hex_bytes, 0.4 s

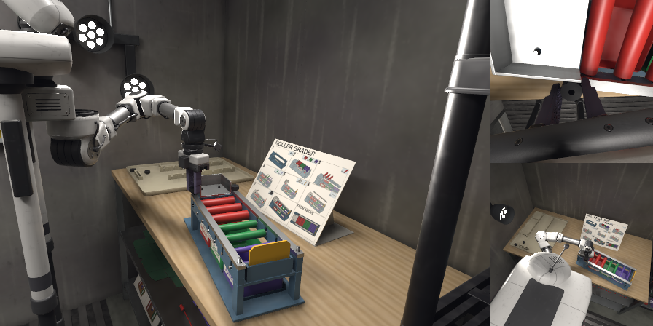R -154 358 968, 1 100 0, 68 -1 -73, 29. Base. Camera 516, 1 27 96, 100 -4 0

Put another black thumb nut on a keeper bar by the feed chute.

80480083B7FE80080EFEE800800800
